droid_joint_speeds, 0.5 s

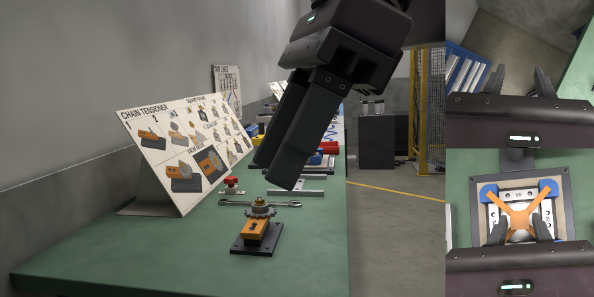R joints 67 127 -139 104 11 4 -96, 130 -604 76, 50 -20 -84, -37 -93 0, 40. L joints -5 126 -23 137 -24 -13 -48, 412 350 253, 50 0 -87, 0 -100 0, 48. Torso joints 878. Base. Camera 468 627 319, -5 -98 -18, -99 7 -8

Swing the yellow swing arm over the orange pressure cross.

[-0.12, 0.09, 0.16, 0.10, -0.07, 0.01, 0.00, 0.63, 0.00, 0.00, 0.00, 0.00, 0.00, 0.00, 0.00, 0.56, 0.000, 0.000, 0.000, 0.000]
